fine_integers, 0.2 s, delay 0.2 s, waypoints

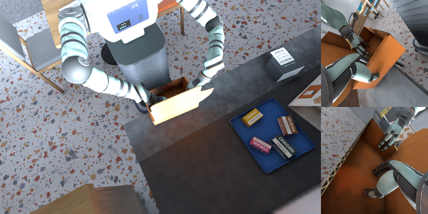R 462 -39 795, 8 -3 -100, 44 90 1, 50, tips 12 11 104, 18 76 105, 4 71 105. L 483 129 821, 17 -2 -99, 11 99 0, 14, tips 12 -38 103, 22 -64 109, 0 -64 112. Base. Camera 829 -126 1682, -39 7 -92, 45 88 -12
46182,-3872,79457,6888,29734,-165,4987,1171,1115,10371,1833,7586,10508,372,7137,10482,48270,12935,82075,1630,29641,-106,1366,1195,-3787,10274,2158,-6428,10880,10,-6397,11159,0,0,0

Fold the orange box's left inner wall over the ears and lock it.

46189,-4168,78283,6976,29749,-273,5116,1247,788,10485,1801,7170,10551,373,7158,10485,48403,13136,82232,1531,29560,-157,0,1452,-4648,9937,2036,-5264,10784,117,-5532,11045,34,-85,0
